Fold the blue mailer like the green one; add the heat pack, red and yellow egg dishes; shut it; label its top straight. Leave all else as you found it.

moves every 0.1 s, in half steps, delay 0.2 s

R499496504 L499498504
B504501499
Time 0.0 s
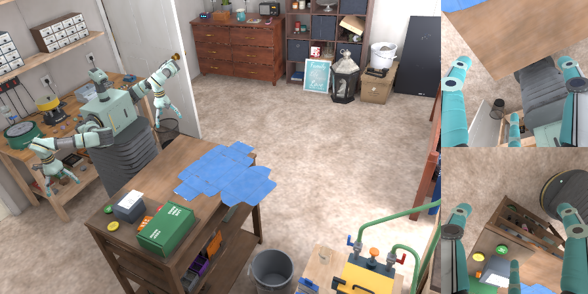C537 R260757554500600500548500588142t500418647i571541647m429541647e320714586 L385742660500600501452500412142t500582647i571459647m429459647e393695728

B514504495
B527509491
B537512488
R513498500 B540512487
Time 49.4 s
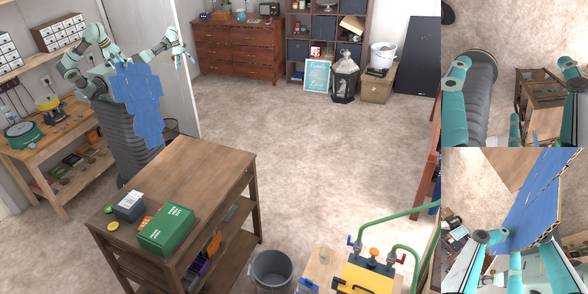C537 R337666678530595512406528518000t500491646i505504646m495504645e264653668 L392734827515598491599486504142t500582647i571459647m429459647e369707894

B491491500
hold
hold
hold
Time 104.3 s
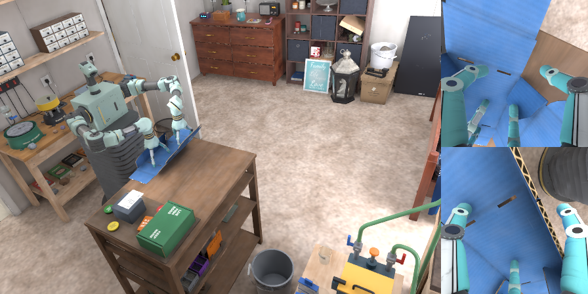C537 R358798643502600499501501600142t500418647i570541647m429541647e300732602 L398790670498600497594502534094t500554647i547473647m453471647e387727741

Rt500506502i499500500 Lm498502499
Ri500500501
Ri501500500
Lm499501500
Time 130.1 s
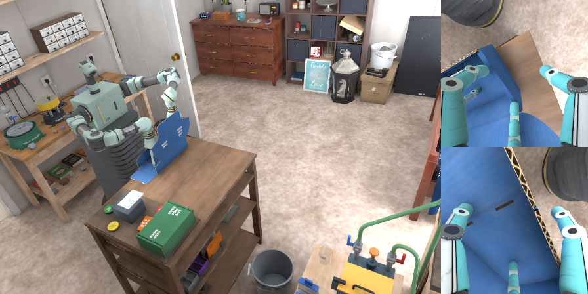C537 R359799642505600495501505600142t500420647i562538650m426540645e301731603 L392779680502600501549498587089t500554647i547473646m458476646e387717749

L494524504i500500501m503500501
L494516504509502505500i500501501m502499502
L495510502m501499502
L496506500m500498502
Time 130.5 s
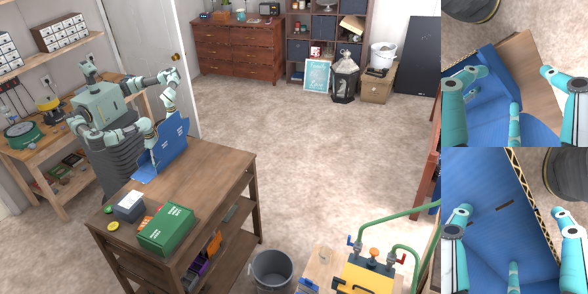C537 R359799642505600495501505600142t500420647i562538650m426540645e301731603 L391780680504600499549499587090t500554647i547472646m457475646e388717750

L496504500507502505500m500498502
Li500502500m499497502
Li500503500m499497501
Li500502500m498497501
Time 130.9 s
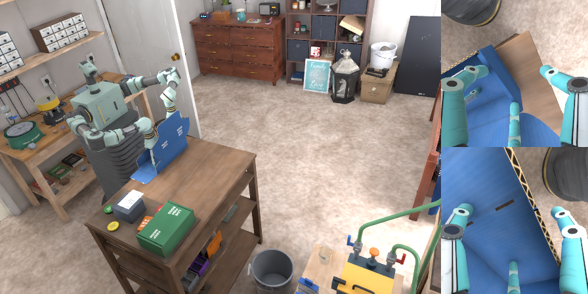C537 R359799642505600495501505600142t500420647i562538650m426540645e300731603 L391779680502600501550498587090t500554647i547472647m456475647e387717750

Lm498496501
L496506500t500504500i504500500m494494501
R494516498 L493492502t500511500i511496500m486489500
R494510500 L490478503i513495500m483487499
R489490507509500505500 L490472498i509496500m486490498
R481468517511502510500 L487472495i502498499m497499498
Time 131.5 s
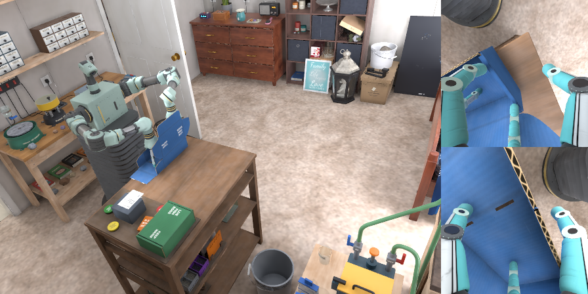C537 R359799642505600495501505600142t500420647i562538650m426540645e300731603 L391778681502600502550497587106t500561647i553470647m448469648e387716750

R473456543520502522500 L486484493502502501500i498500499m502503499
R467458567524504532500 L486492491m503504500
R461470571521502531500 L489500490500502500500i499500500
R459482559514502524500 L491502490500502500500m501501500
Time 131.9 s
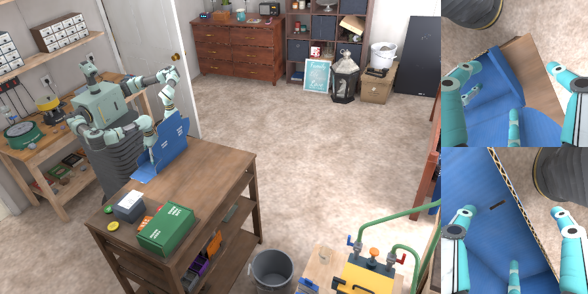C537 R355794647495600503502497600137t500425649i562538650m429540646e301729603 L389774679501600503551497586116t500565647i557468646m442466646e386713749

R464490540 L491502488
R471496526502504505500 L491502488500502500500
R479498516500504500500 L491502488
R485498512500504500500 L491502490498504499500
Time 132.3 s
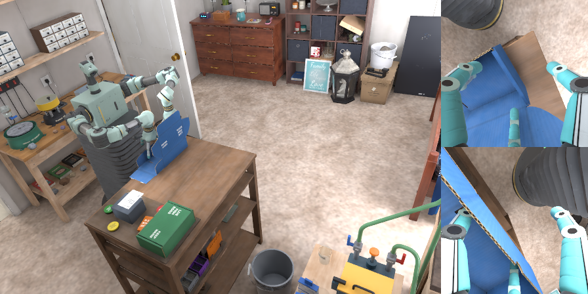C537 R348791658482598512505489599136t500425649i562538650m429540646e304729606 L388775677501600503552497585115t500565647i557468646m443467646e386714746

R491496507 L489502490
R497490501 L490502488
R504464489 L491502488500502500500
R507434475501502498500 L490502488
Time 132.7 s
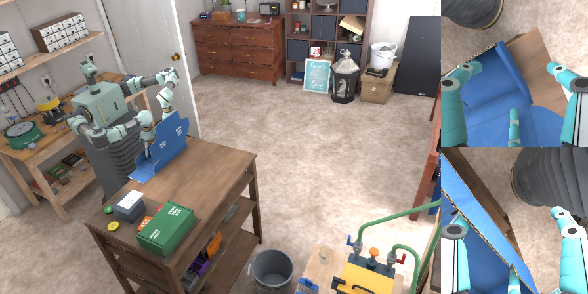C537 R346790660482598512507489599136t500425649i562538650m429540646e304729606 L386776675501600503554497584115t500565647i557468647m443467646e385714744

R498418454499510497500 L485502482
R481424436498522495500 L479502475500502500500
R464454408495542490500 L474502465
R450486388494560487500 L469502457
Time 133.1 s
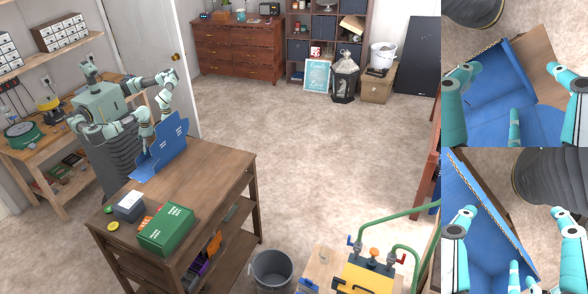C537 R346777652484598512513490599136t500425649i562538650m429540646e299721603 L384777671501600503554497584115t500565647i557468647m443467646e385715740

R441506376495570485500 L465502451
R439510377497570484500 L465502451
R447508395499560487500 L468500459
R458506418500548489500 L476500468
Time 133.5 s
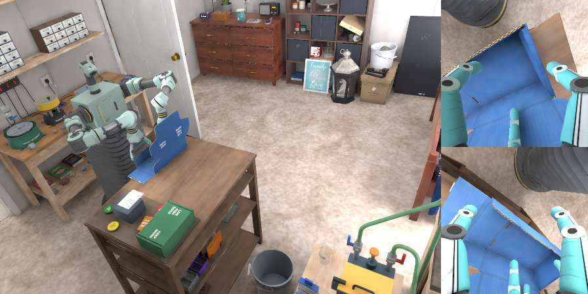C537 R337777629499599513551489585136t500425649i562538650m429540646e276723589 L378778662501600503555497584115t500565647i557468647m443467646e382715731

R476504455500528494500 L487500484
R492500482
hold
hold
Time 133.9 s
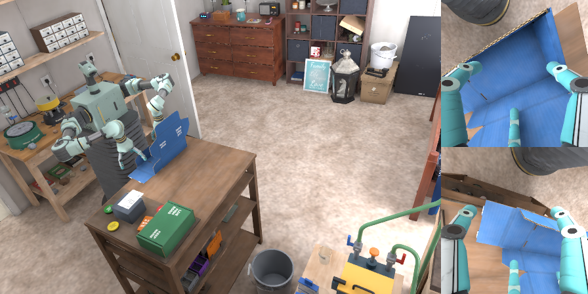C537 R331778618507599513568486572136t500425649i562538650m429540646e263727584 L375778658501600503555497584115t500565647i557468647m443467646e380716727

hold
L497496501
hold
R500496506
